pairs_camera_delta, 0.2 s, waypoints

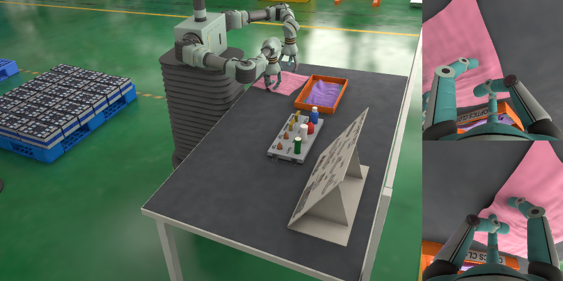R 327 -289 2030, 9 80 60, 55 -54 64, 34, tips 0 23 116, 35 19 151, -11 7 148. L 448 -420 2160, 8 81 58, 46 -54 70, 53, tips 0 -25 111, 32 -19 147, -35 -21 146. Base. Camera 990, -9 -81 -58

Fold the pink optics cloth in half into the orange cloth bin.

R: position x=+1 y=+8 z=+2 rotation rx=-1.4 ry=+0.5 rz=-0.1 grip=-19 thumb thumb_x=+0 thumb_y=+0 thumb_z=+1 index index_x=-11 index_y=-5 index_z=-1 middle middle_x=+6 middle_y=-3 middle_z=-2 | L: position x=+1 y=+1 z=+0 rotation rx=-0.5 ry=+0.3 rz=-0.3 grip=-1 thumb thumb_x=+0 thumb_y=+0 thumb_z=-1 index index_x=+0 index_y=+0 index_z=+0 middle middle_x=+0 middle_y=+0 middle_z=+0 | base forward=+0 left=+0 turn_left=+0.0
